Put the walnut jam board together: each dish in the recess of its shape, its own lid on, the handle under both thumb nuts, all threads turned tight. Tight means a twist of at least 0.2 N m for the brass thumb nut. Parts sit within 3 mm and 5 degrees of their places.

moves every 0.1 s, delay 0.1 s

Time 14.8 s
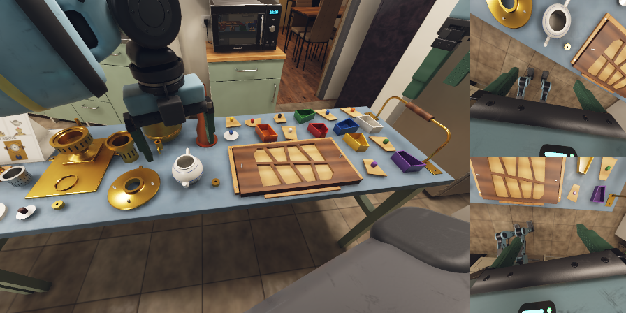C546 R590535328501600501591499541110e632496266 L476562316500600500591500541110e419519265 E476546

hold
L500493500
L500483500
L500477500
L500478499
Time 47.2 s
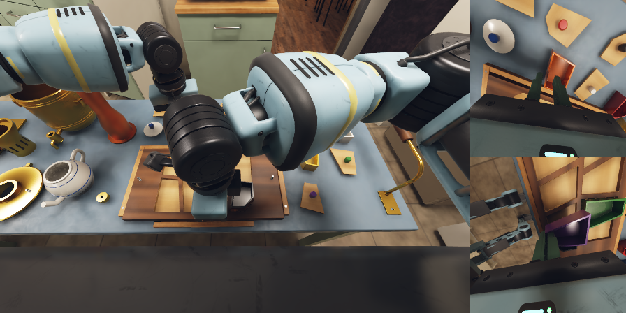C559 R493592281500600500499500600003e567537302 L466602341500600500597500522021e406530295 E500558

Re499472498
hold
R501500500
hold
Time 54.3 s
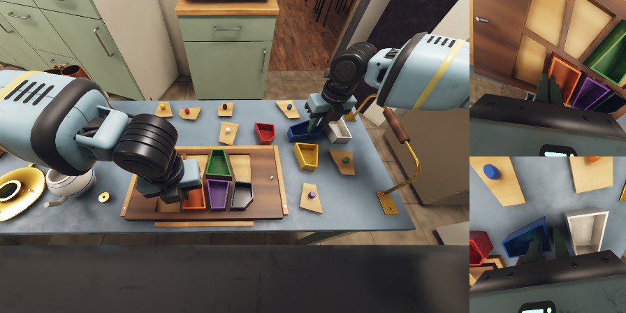C559 R566610345500600500599500515017e613538287 L471608288500600500598500519003e397530291 E500558

hold
hold
hold
R500487500500499500500 L500488499
R497473499500496500500 L500477500500502500506
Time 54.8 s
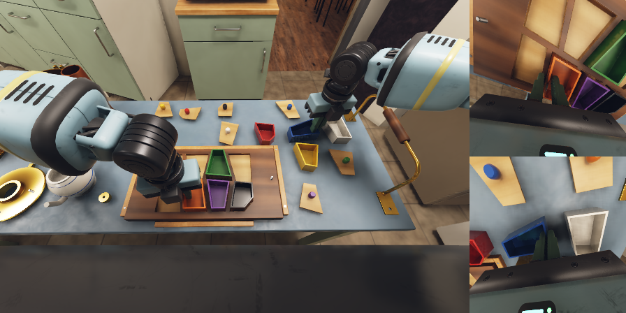C559 R566610345500600500599500515003e613538287 L471608288500600500598500519015e397530291 E500558

R488462496500485500500 L498473505500514500500
R476461491500472500500 L495476511500527501500
R462471485500463500500e488485507 L493482516500536501500e494489494
R450484481500459501500e481489512 L492489519500540500500e493492494
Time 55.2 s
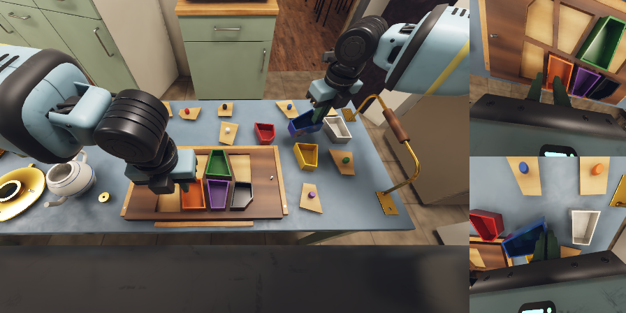C559 R561596343500600500593500536003e613532287 L470598290500600500600500499021e395524289 E500558

R443495478500458500500e474494515 L490494522499541500500
R439499477500458500500e467499518 L488497526499541501500
R439500477500459501500e465500517 L487499530500541501500
R440500476499460501500 L487500532500540500500
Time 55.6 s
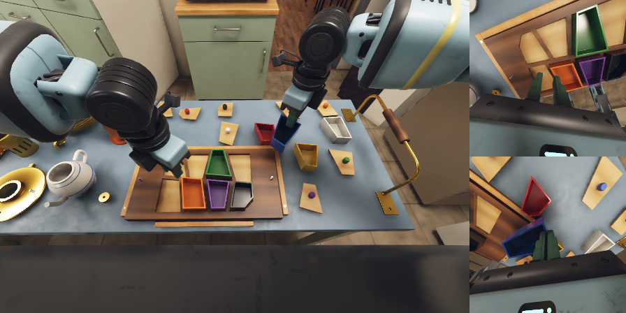C559 R538592335501600501554499584003e602529293 L466595300500600500582500442021e392522286 E500558

R441501477500466501500 L487500532500539500500
R447505480500475500500 L488503528500535500500
R462508486500485501500e470503508 L491505522500526500500
R478511491500492501500 L494506515501516500500
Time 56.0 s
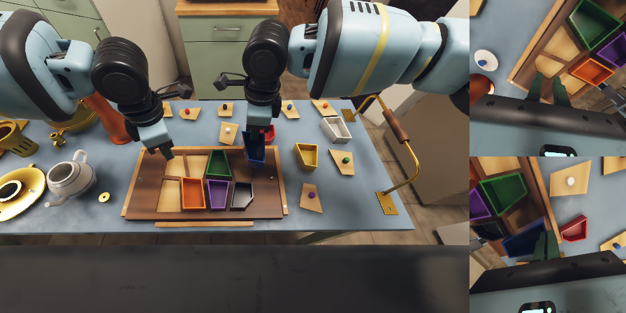C559 R513593325500600500506500600003e585531299 L460595313500600499538499407021e390525285 E500558

R491508496 L497504508501508500500
R496504498
hold
hold
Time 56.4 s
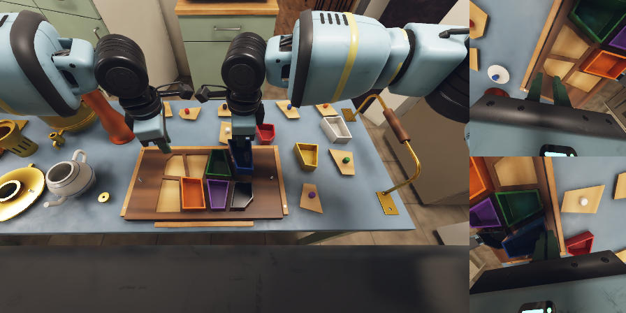C559 R506596323499600500499500600003e580531300 L458597318500600500523500403021e390527285 E500558

hold
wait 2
R502508500500500499500
R503516500500500498500
R502518499
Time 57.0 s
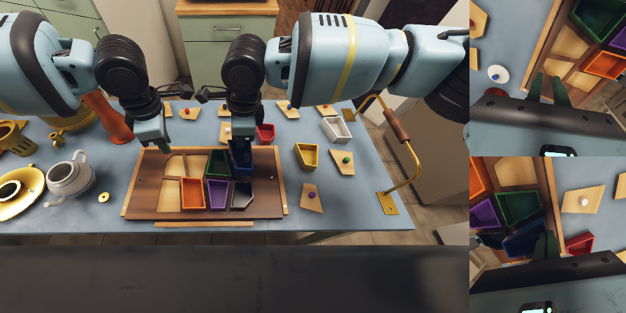C559 R507598323500600501499499600003e580532301 L458597317500600500523500403021e390527285 E500558

R501514499500500499500
R500510499
R498506500
R499506500
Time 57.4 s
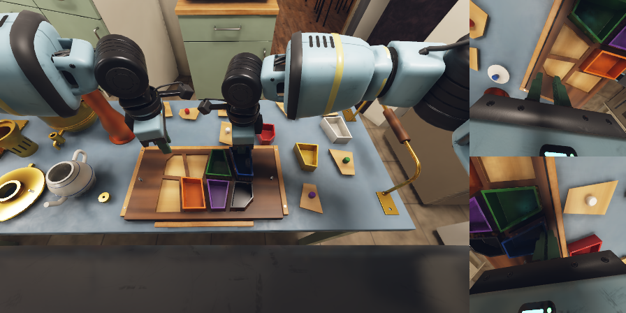C559 R507604322502600500499500600003e579536301 L458597317500600500523500403021e390527285 E500558

R500506500
R500504500
R500502500500500500513
hold
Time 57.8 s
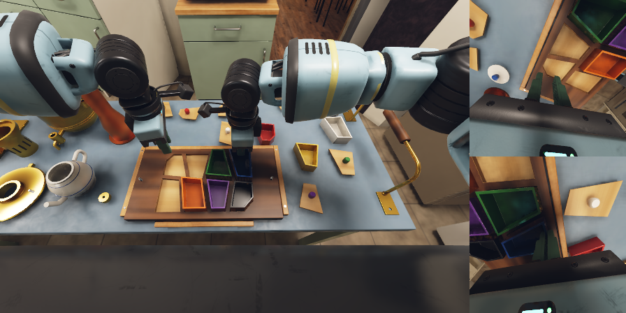C559 R507606322502600500499500600003e578537301 L458597317500600500523500403021e390527285 E500558

hold
hold
hold
hold
R500488500 L512500504500502500500
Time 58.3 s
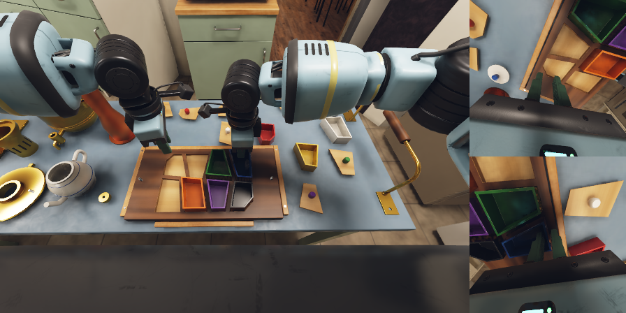C559 R507607322502600500499500600016e578537301 L458597317500600500523500403021e390527285 E500558

R503475500500500500506 L525501508500507500500e524498516
R516466500500501500500e519478495 L537501512500518501500e534497522
R532465499500503501500e532478491 L544501515500529501500e540501523
R548476498500504501500e546485486 L549501516500538500500e544505521
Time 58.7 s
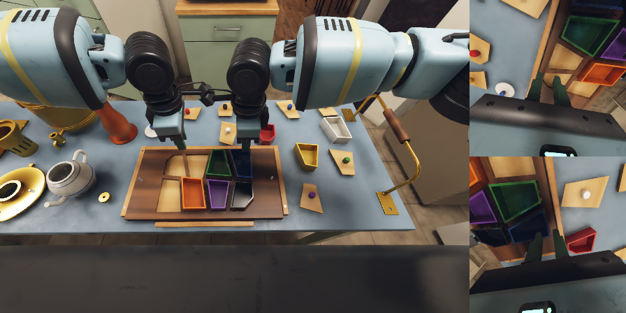C559 R512596322502600501500499600022e582532300 L470597322500600500505500400021e398526291 E500558

R558490498499504500500e553495481 L550502516500542500500e548506519
R563498498499504500500e555500476 L551502516500544500500e549507516
R563500498500504501500e553501472 L551502516500544500500e549507512
R561502497500504501500e549503469 L550502516500544500500e551507509
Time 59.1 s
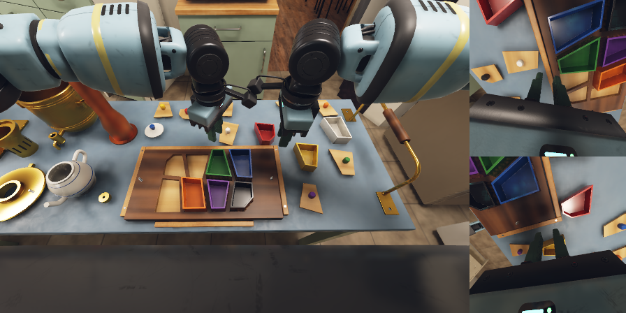C559 R536591321500600500506500600022e603528292 L492598328500600500445500416021e419528299 E500558

R555503498500503500500e541504470 L550502517500543500500e552507505
R541508498499502500500e527506478 L549504517500538499500
R524510499 L546507516501530499500
R511507500 L534511512501519500500
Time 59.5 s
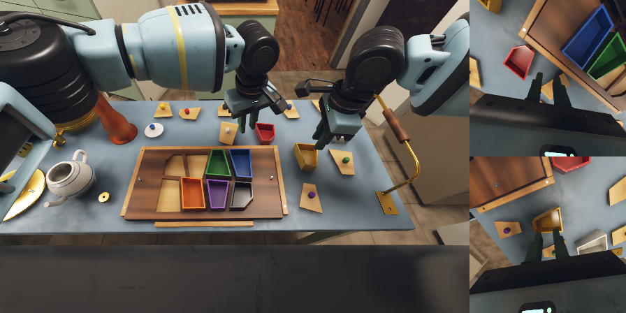C559 R557594320499600500510500599022e621530280 L513600336500600499408500461021e442532302 E500558

L521514507501510500500
L508509504501504500500
L502504501
hold
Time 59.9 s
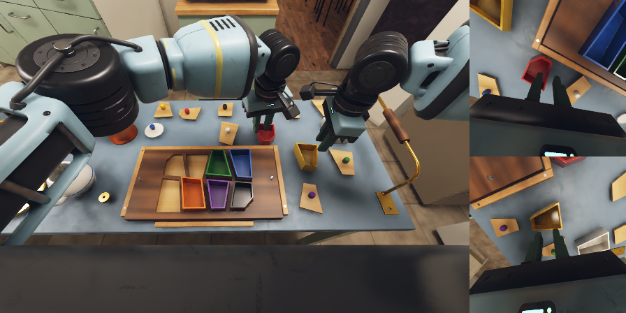C559 R559595320500600500510500599022e623531278 L521604338499600500403499475021e455537301 E500558

hold
hold
L499506502500500499500
L499513503500501499500
L499517502
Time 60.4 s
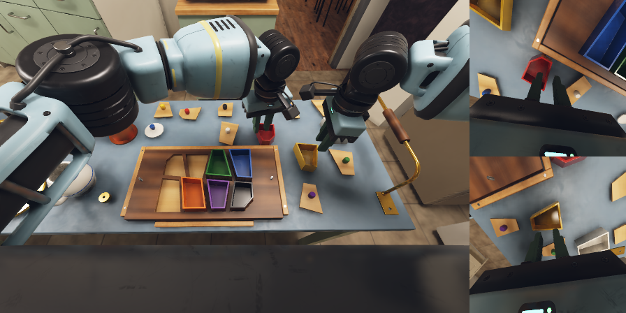C559 R559595320500600500511500599022e623531278 L521604338500600501403500475021e455538301 E500558

L500516501
L500512501
L500508500
hold
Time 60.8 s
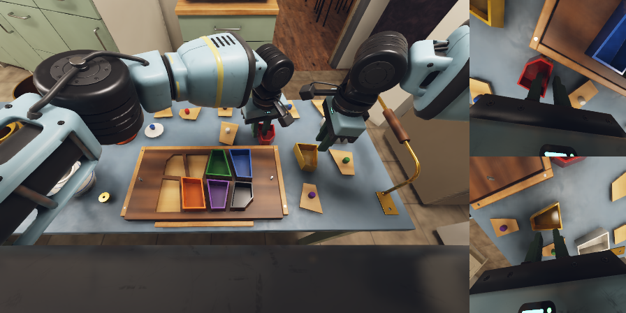C559 R559595320500600500511500599022e623531278 L521611339500600500403500476021e456542300 E500558

hold
L500500500500500500478
hold
hold
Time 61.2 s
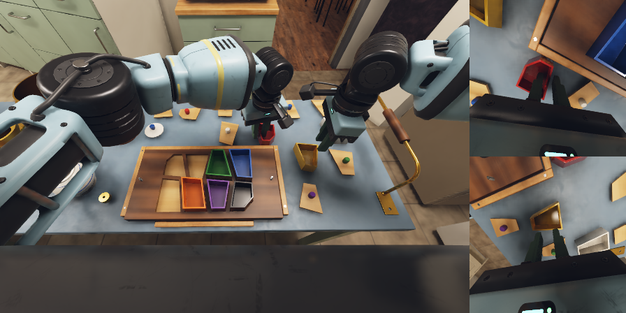C559 R559595320500600500510500599022e623531278 L521612339500600500403500476012e456542300 E500558

hold
hold
hold
R497508509 L500487500
R494515519501501499500 L499474500500497500500e495483501
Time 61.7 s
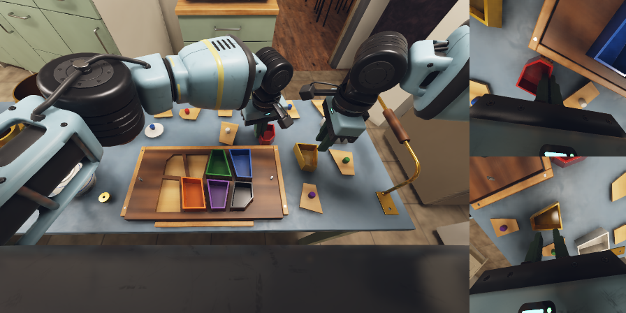C559 R559595321500600500511500599022e623531278 L521612339500600500403500476002e456542300 E500558

R494517521 L494467498500485500500e489476502
R495514518 L489466495500472500500
R497509510 L486473493500463500500
L484482492499458500500
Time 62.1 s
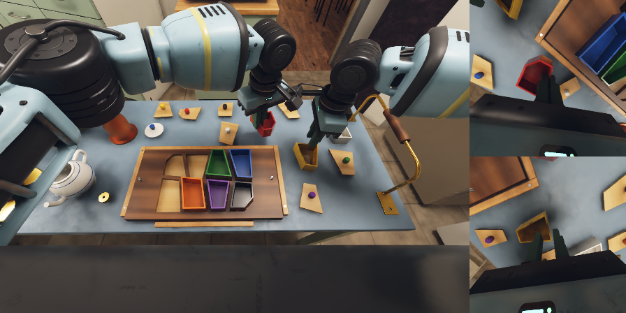C559 R556602329501600500511500599022e618534283 L518598338500600501414501449002e451534301 E500558

R500500501 L482490492499457500500e479489501
L480493491500457500500e476487500
L477496489500457500500e474490500
L475498488500457500500e472492499
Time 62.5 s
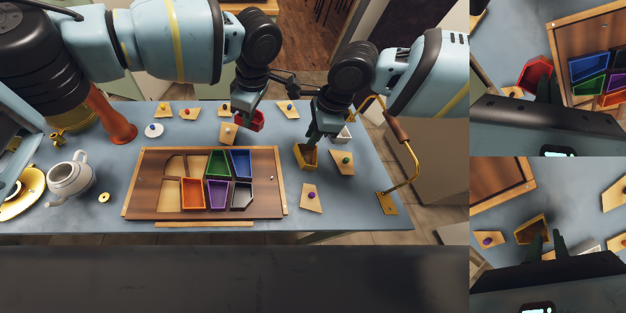C559 R556602329501600500511500599022e617534284 L510594334500600501462501408002e442529302 E500558

L475499489500457500500e473494498
L475500489500456500500e473493497
L475500488500457500500e474492496
L474500488500457500500e474494495
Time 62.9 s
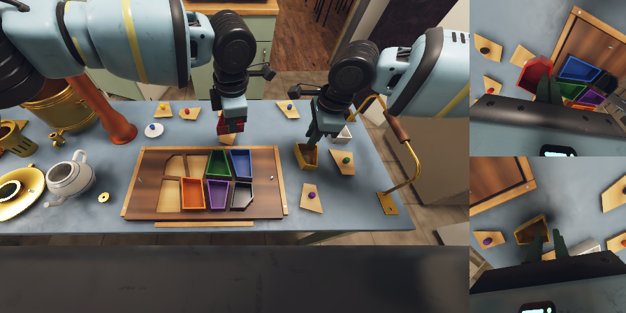C559 R556602329500600500511500599022e617534283 L499593329500600501525501403002e429525301 E500558

R500499500 L475499489500457500500e475493494
L474501488500457500500e475493493
L474500488500457500500e475493492
L474500488500457500500e475493491
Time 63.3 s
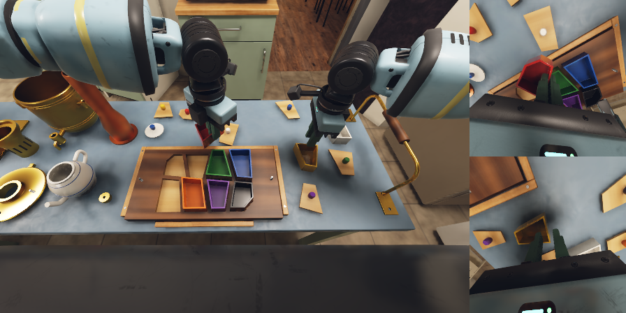C559 R556602329500600501511499599022e617534284 L487594324499600501578501438002e418522298 E500558

L473500487500457500500e475494490
L471500486500457500500e472495488
L468502485500461500500e470496486
L467505485500466500500e471497485
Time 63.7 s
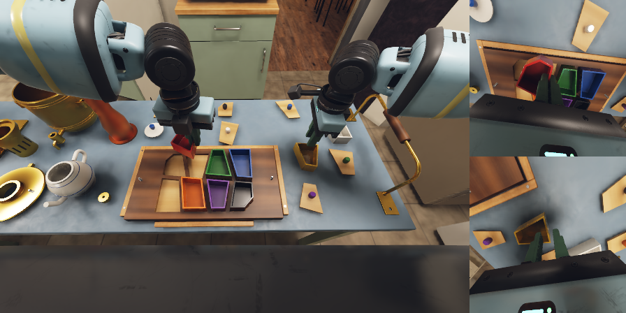C559 R556602329500600501511499599022e617534283 L475594318499600501600501496002e407520294 E500558

L474508488500476500500e477501488
L484510493500486500500e486504493
L493508497500494500500e494503497
L497504499
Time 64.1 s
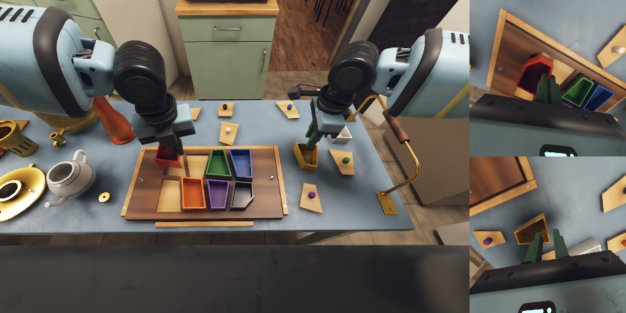C559 R556602329501600501511499599022e617534284 L466597313499600500596500527002e397520289 E500558

hold
hold
hold
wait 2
R500505500 L501509498
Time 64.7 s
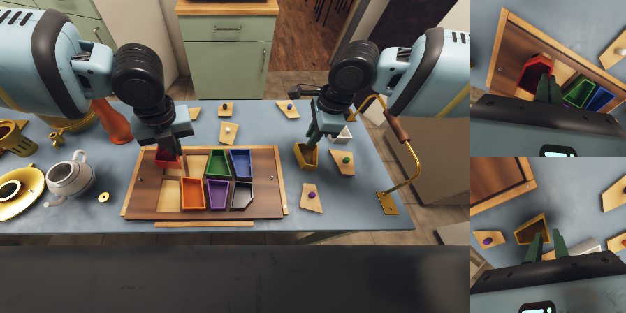C559 R556602329500600501511499599022e617534283 L465598313499600500596500528002e396520288 E500558

R500509499500501500500 L502517497500499500500
R500512499 L502519498
R500512500 L501515499
R500512500 L499511500
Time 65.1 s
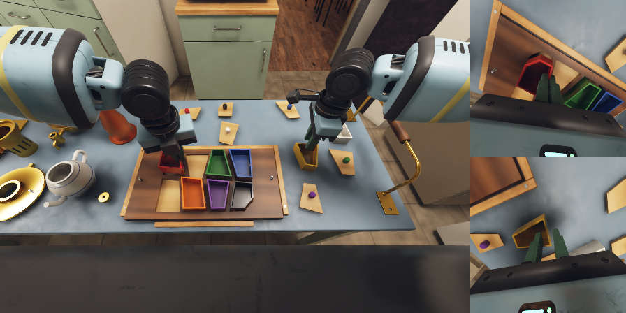C559 R556605329500600500512500599022e617536284 L466603312499600500596500528002e397523290 E500558

R500510500 L498507502
R500507500 L499506501
R500505500 L500506500
hold
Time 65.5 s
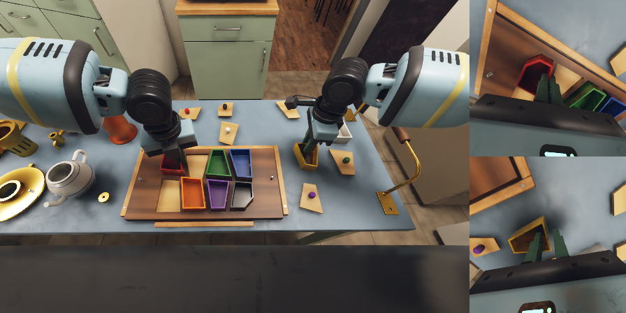C559 R556609329501600500512499599022e617538284 L466608312499600500596500528002e397525290 E500558

L500502500
R500500500500500500478 L500501500500500500513
Re500496500
hold
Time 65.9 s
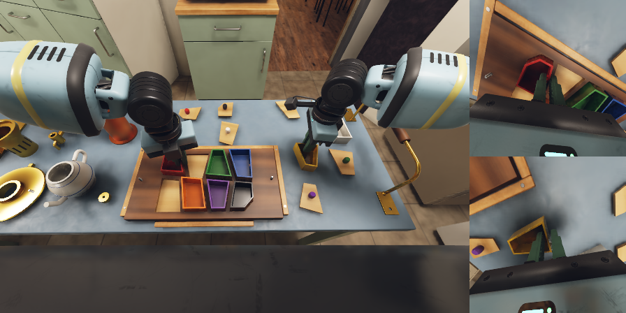C559 R556610329501600500512500599007e617539284 L466608312499600500596500528015e397526290 E500558

hold
hold
hold
R499487500 L500487500
R496473500 L499475504500498500517e498485496
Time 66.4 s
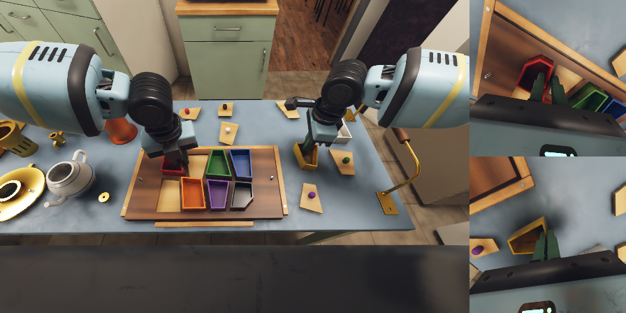C559 R556610329501600501512499599003e616538284 L466609312499600500596500528015e397526290 E500558

R484461499500499500500 L490476522501490500500e496486495
R470458497500498500500 L481484541502480501500e497494497
R453469496500497500500 L477492551503470502500e504498502
R441486495499497500500 L476497552504462503500e509498505
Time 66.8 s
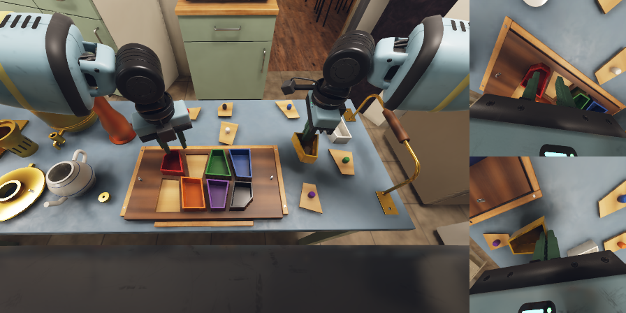C559 R549595328500600501511499599003e613531286 L462600322499600502591500543032e396522289 E500558

R437497495499497500500 L477500551505459504500
R435500494500497500500e447498523 L477500551505458505500
R436500494500497500500e446500519 L477500549504457505500
R437499495500497501500e445501515 L478500548503458505500
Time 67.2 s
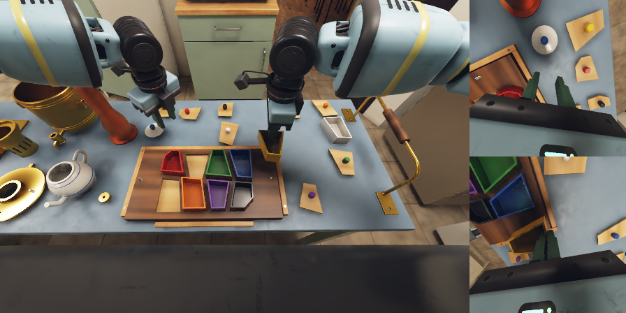C559 R523592326501600500506500600003e593529297 L451599344491599504551501586032e402522292 E500558

R441500495500497501500e449502510 L480502543501466505500
R446499496501497501500e451500506 L482504540501474504500
R446501495e449502503 L485508532501481504500
R444503495500498500500e444505500 L490512522501488502500
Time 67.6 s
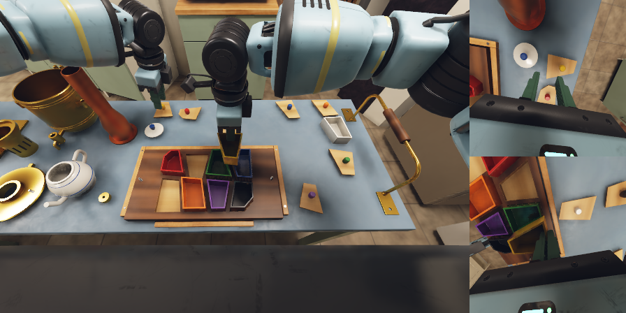C559 R497592324500600500502500600003e570530301 L442600363483599499502501600032e415527298 E500558

R451507495e451507497 L495513512501494501500
R468510497 L498507505
R485509499501500501500
R495507500 L501501500500500501500
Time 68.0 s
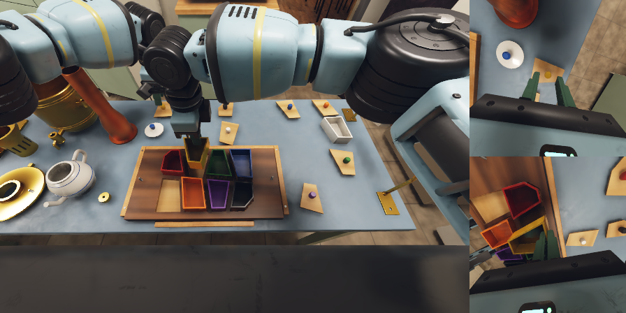C559 R477594322501600500500500600003e551532301 L440603370481598498490500599032e423532300 E500558

R498502501
hold
hold
hold
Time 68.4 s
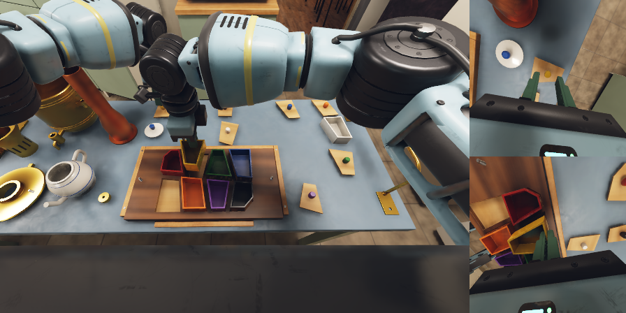C559 R476596322500600500500500600003e549533300 L440604370480598498490500599032e423533301 E500558

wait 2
R501508499
R502517498500499500500
R502519499
R501514500
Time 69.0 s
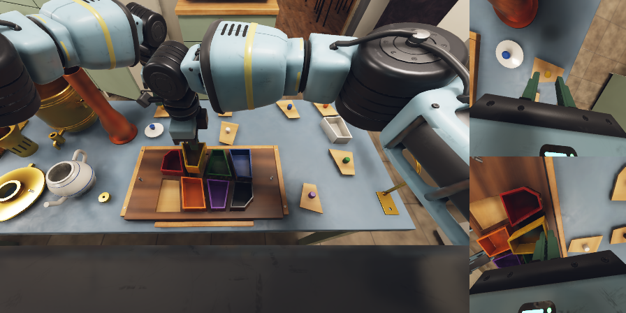C559 R476600322500600500499500600003e549535301 L440604370480598498490500599032e423533301 E500558

R499510499
R498507499
R499506500
R501506500
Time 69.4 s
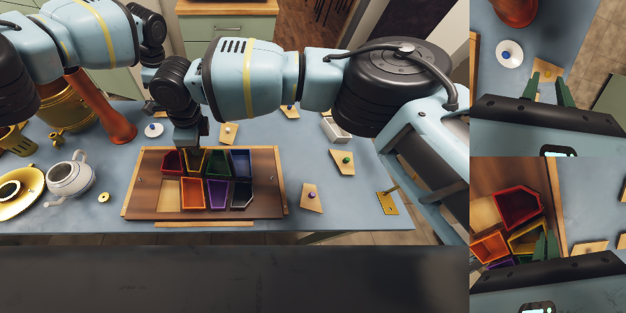C559 R476605322500600501499500600003e549538301 L440604370480598498490500599032e423533301 E500558

R501505500
R500502500500500500513
hold
R500500500
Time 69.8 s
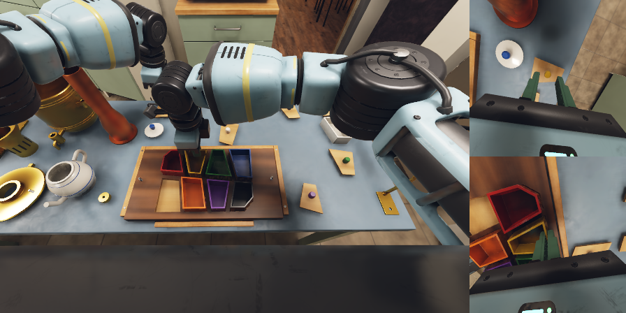C559 R476607322500600501499499600009e549539300 L440604370480598498490500599032e423533301 E500558

hold
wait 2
R501487500
R505475502500502500507e507483501
R525475509500509500500e525481503
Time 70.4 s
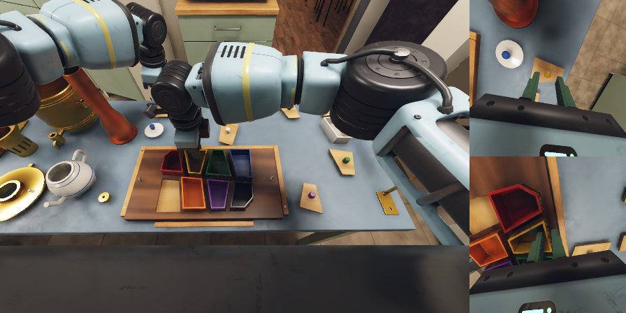C559 R476605322500600500499500600016e549538300 L440604370480598498490500599032e423533300 E500558

R546484515499517500500e544486504
R554493518499528500500
R552499516499538499500
R547500515500544499500
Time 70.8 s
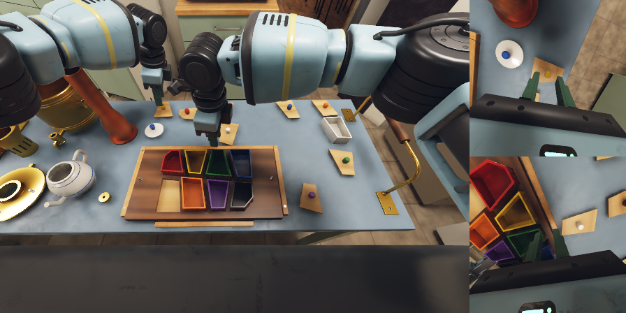C559 R492597327500600500524500597023e564532302 L440604370480598498490500599032e423533301 E500558

R545500514500545500500e537496496
R544500514499545500500e535494494
R544500514499545500500
R544501515499545499500
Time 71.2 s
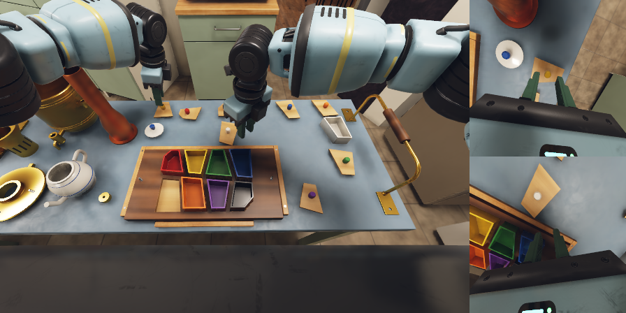C559 R510597333500600500573500568023e581531300 L440604370480598498490500599032e423533301 E500558

R544501515500546499500
R543500514500546500500e529497490
R543500514500545500500e526496490
R544499515500545500500e524498490
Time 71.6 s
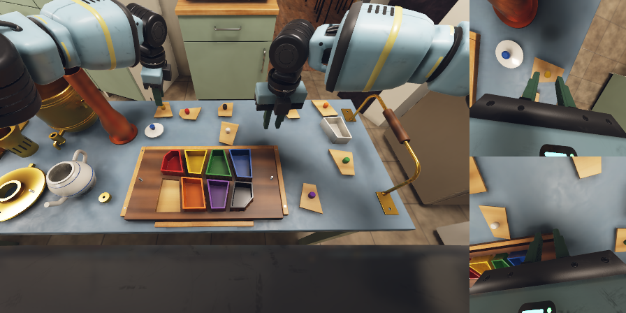C559 R531598339500600500600500498023e594531296 L440604370480598498490500599032e423533301 E500558

R543500514500545500500e522499490
R544500514500545500500
R544500515500545499500
R544500515499545499500
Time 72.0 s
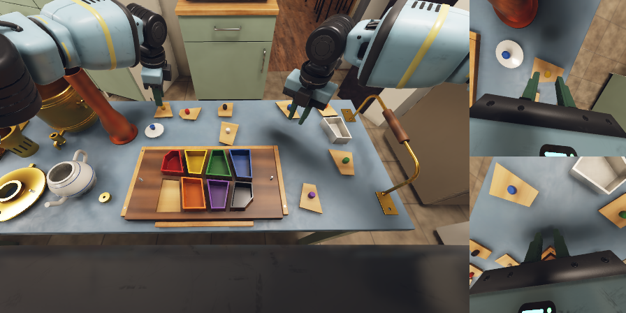C559 R548598345499600500582501442023e605530292 L440604370481598498490500599032e423533301 E500558

R546501515500544500500e515498491
R550502516500537500500
R551504517500528500500
R540510513500517500500
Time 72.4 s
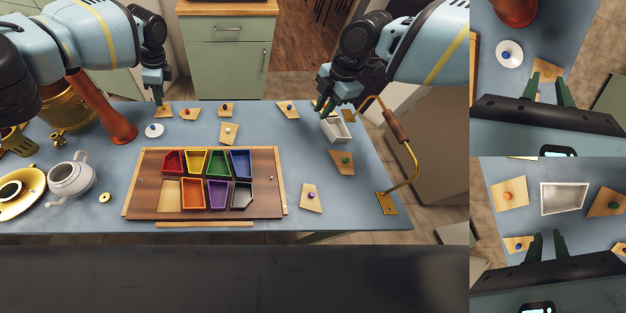C559 R568598351500600500530500404023e611531288 L440604370481598498490500599032e423533301 E500558

R524513508501508499500
R510509504501503499500
R503503501
hold
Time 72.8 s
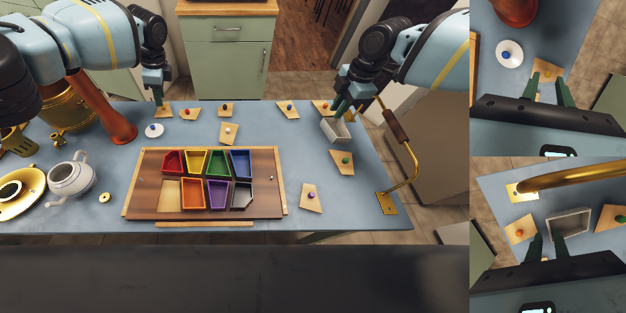C559 R583603356500600500507500400023e613534286 L440604370480598498490500599032e423533301 E500558

hold
hold
R500506499499500500500e501507500
R501512498
R501516497
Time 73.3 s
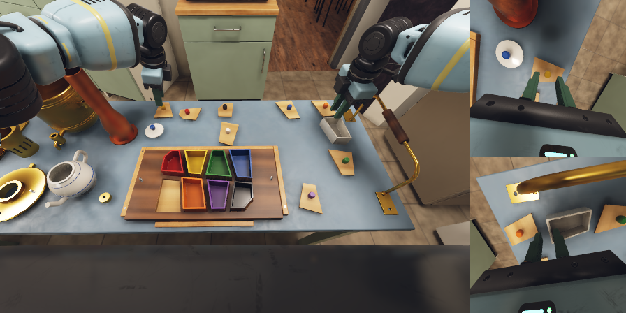C559 R583602356500600500507500400023e614534286 L440603370480598498490500599032e423533301 E500558

R500514499
R500513499
R500508500
hold
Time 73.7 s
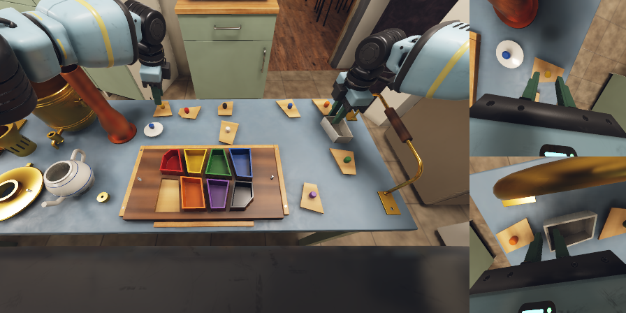C559 R583608354500600500507500400023e614537286 L440602369480598498490500599032e422532300 E500558

R500501500
R500500500500500500478
hold
hold
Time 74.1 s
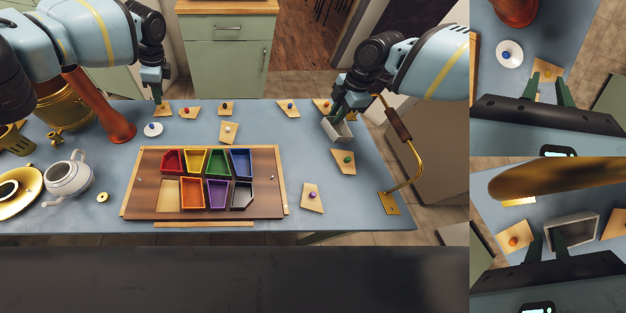C559 R583609355500600500507500400019e614537286 L440602369480598498490500599032e422532300 E500558

hold
hold
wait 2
Re501507499
Re502512498
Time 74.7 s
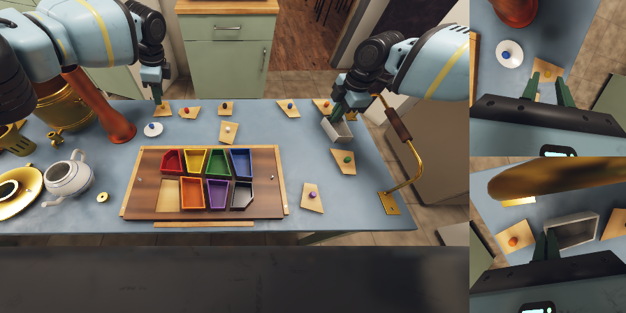C559 R583609355500600500507500400003e614537286 L440602369480598498490500599032e422532300 E500558

R500500500e501514499
Re502514497
R499498500e501513498
R499487500e502506497
